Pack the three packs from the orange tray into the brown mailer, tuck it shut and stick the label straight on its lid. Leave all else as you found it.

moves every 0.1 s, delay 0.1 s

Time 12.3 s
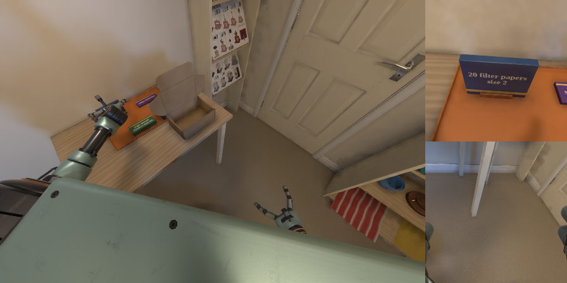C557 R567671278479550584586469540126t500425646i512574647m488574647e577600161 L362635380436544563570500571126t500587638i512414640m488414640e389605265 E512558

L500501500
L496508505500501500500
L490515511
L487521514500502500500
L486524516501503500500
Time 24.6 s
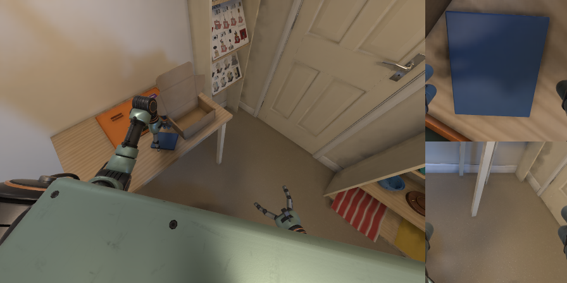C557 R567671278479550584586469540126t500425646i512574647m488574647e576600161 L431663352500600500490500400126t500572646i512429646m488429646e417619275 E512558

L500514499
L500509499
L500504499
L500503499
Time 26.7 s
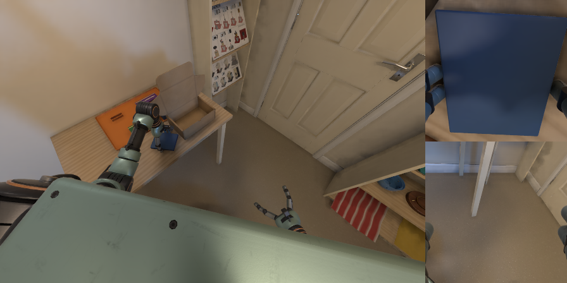C557 R567671278479550584586469540126t500425646i512574647m488574647e576600161 L431667352500600500490500400103t500562645i512442646m488443646e418620274 E512558

Lt500501500i500505500m500500501
Lt500497501i500502501m500503501
Lt500492502i500505501m500506501
Lt500486502i500507501m500509501
L500497499i500509501m500510501
L500492499t500487501i500510500m500511500
L499483497500502499500
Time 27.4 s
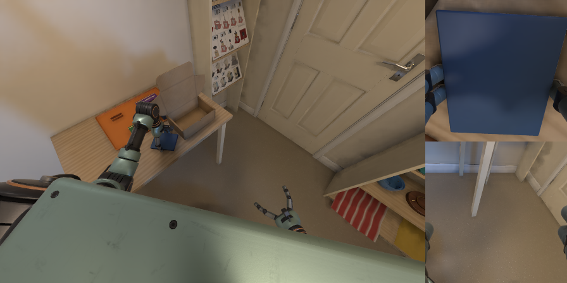C557 R567671278479550584586469540126t500425646i512574647m488574647e576600161 L431666351500600500490500400101t500561646i512443647m488443647e418620274 E512558

L498473492500505499500i500510501
L499464485502510498500
L500459480504517497500
L508458486506521495500
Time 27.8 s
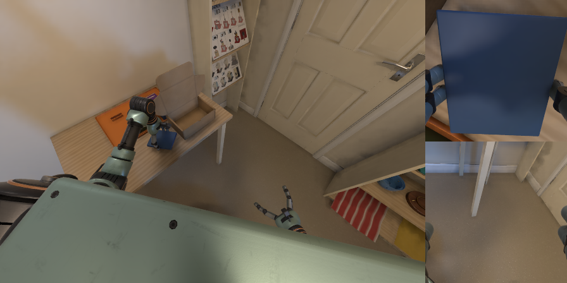C557 R567671278479550584586469540126t500425646i512574647m488574647e576600161 L431654347502600503479503402100t500561646i512444647m488444646e408617271 E512558

L521460501508521492500
L530467517509518491500
L535475529508515492500
L535484536505512493500
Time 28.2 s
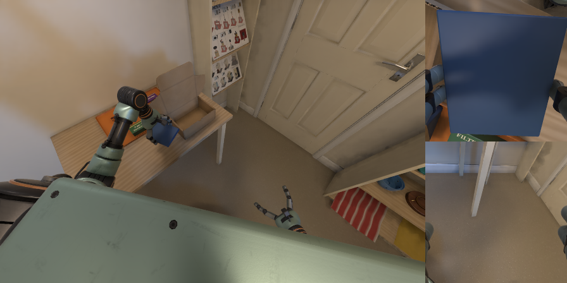C557 R567671278479550584586469540126t500425646i512574647m488574647e576600161 L441639350515598513453518413100t500561646i512444647m488444646e410615277 E512558

L535490539503511495500
L533495541501509499500
L532499543499508502500
L528503541497508506500
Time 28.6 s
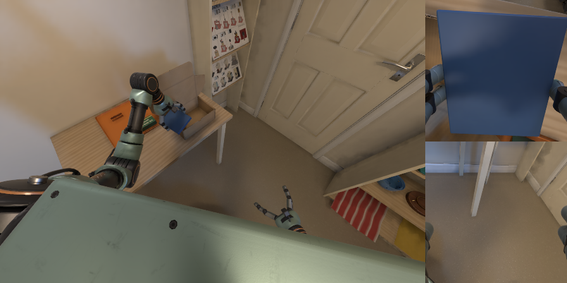C557 R567671278479550584586469540126t500425646i512574647m488574647e576600161 L456635368522597512442523422100t500561646i512444647m488444646e432613293 E512558

L522507538495507510500
L515509532495506512500
L509509524496505512500
L505507515497504510500
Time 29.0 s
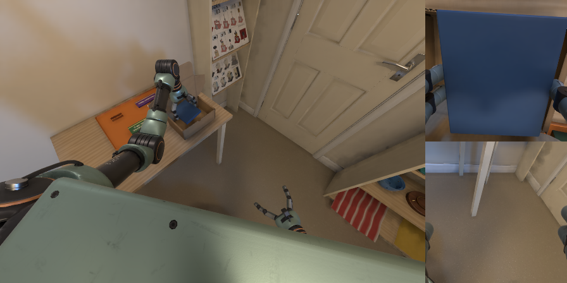C558 R567671277479550584586469540126t500425646i512574647m488574647e576600161 L464639383509600502431508428100t500561646i512444647m488444646e448600307 E512558

L502504508499503507500
L500502503500502504500
hold
hold
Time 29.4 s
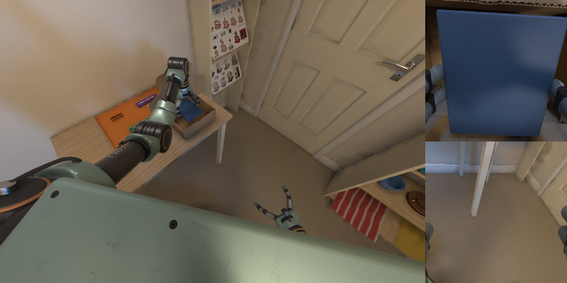C557 R567671277479550584586469540126t500425646i512574647m488574647e576600161 L465641387500600499428500431100t500561646i512444647m488444646e452596310 E512558

L499499499
hold
hold
L499499499
L498499499
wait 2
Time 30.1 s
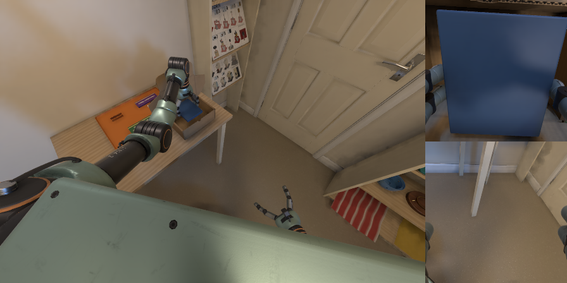C557 R567671277479550584586469540126t500425646i512574647m488574647e576600161 L464641387500600500428500431100t500561646i512444647m488444646e451596310 E512558

hold
L499511498
L498523497500499500500
L498530498
L499530499
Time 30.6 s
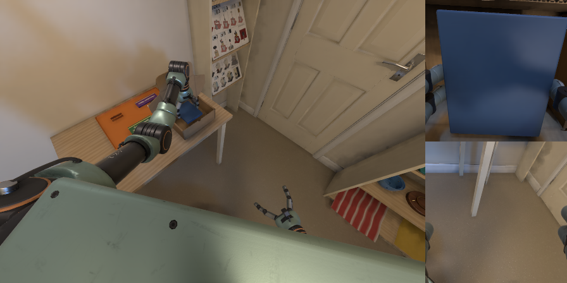C557 R567671277479550584586469540126t500425646i512574647m488574647e576600161 L464648386500600499429500430100t500561646i512444647m488444646e451598309 E512558

L500531499
L500530499
L500524499
L500518499
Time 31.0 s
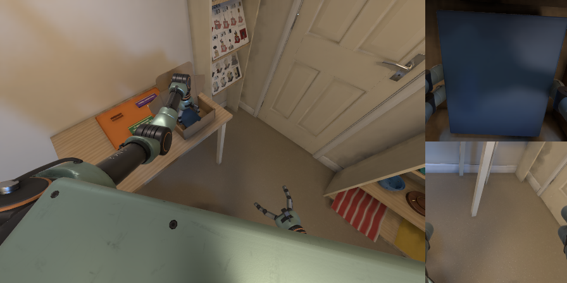C557 R567671277479550584586469540126t500425646i512574647m488574647e576600161 L464661386500600499429500430100t500561646i512444647m488444646e451598308 E512558

L500512499
L500508499
L500504499
hold
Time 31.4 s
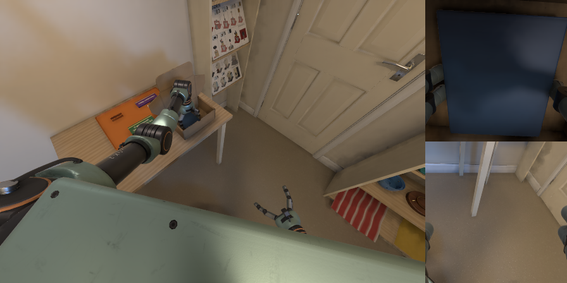C557 R567671278479550584586469540126t500425646i512574647m488574647e576600161 L464666387500600500429500430100t500561646i512444647m488444646e451597309 E512558

L499501499
L499501499500500500500
hold
hold
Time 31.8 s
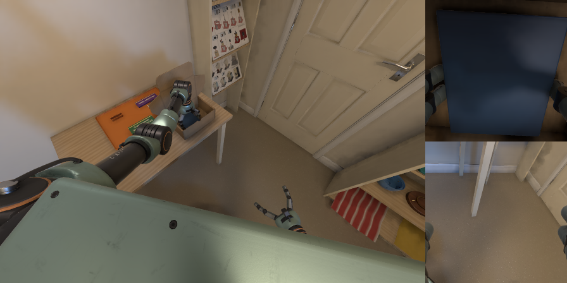C557 R567671278479550584586469540126t500425646i512574647m488574647e576600161 L464666387501600500428501430100t500561645i512444647m488444646e451598309 E512558

L499500499t500490501i500507501m500508501
Lt500497500i500502500m500503500
L499499499t500501500i500499500m500499500
L499497499t500502500i500498500m500498500
L500491499t500503500i500497500m500496500
L500482499t500504500i500496500m500496500
